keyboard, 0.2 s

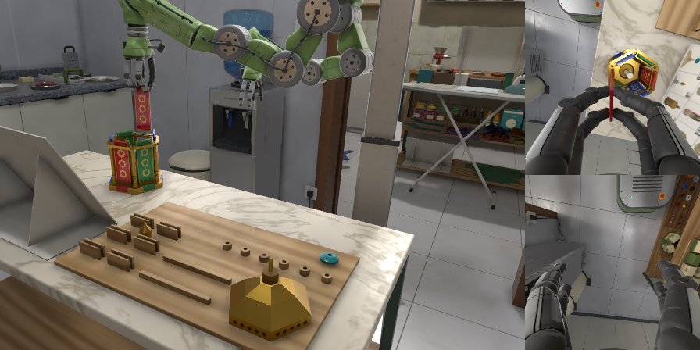R -37 314 1735, 0 100 0, -33 0 -94, 126, tips 18 -74 147, 18 74 147, -18 74 147, -18 -74 147. L -366 198 1252, 0 100 0, -30 0 -95, 0, tips 18 6 146, 18 -9 146, -18 -9 146, -18 6 146. Base. Camera 1315, 1 35 94, 100 -3 0

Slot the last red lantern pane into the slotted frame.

L> f10 i1 j1
